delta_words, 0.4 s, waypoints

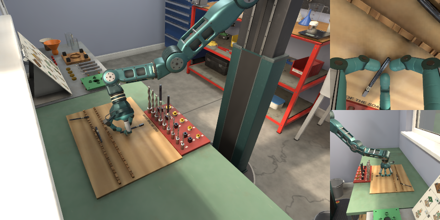R -171 647 706, 0 100 0, -52 0 85, 19, tips 0 -18 136, 15 9 136, -16 9 136. Base. Camera 657, 1 60 80, 100 -1 0

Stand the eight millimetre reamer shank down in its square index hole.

R down 4 tipaway 0 close 5t500503500i497498500m503499500 B500500500
